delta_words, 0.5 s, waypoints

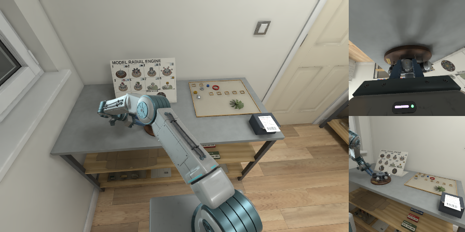R -187 709 592, 68 70 22, -30 -1 95, 29. Base. Head -5 48. Camera 768, 0 74 67, 100 0 0

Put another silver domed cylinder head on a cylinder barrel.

R right 3 down 2 away 3 tipright 1 close 29 B500500500
